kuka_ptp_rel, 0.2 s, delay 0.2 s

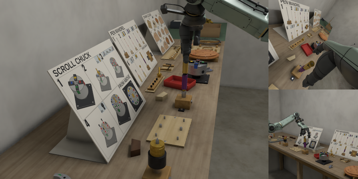R joints 24 26 90 -37 -103 64, 564 -347 217, 0 0 -100, -20 -98 0, 115, tips 19 -13 147, 30 121 150, 8 125 150, -13 48 80. Torso joints 785. Base. Camera 768 598 468, -1 -92 -38, -100 2 -2

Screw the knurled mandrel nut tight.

PTP_REL {A1 0.60, A2 -1.60, A3 2.56, A4 1.97, A5 2.66, A6 -5.59}
GRIP(90.3)
SET_thumb({thumb_x 0.1, thumb_y 4.8, thumb_z -0.2})
SET_index({index_x 0.6, index_y -5.8, index_z -0.7})
SET_middle({middle_x 0.0, middle_y -7.2, middle_z 0.0})
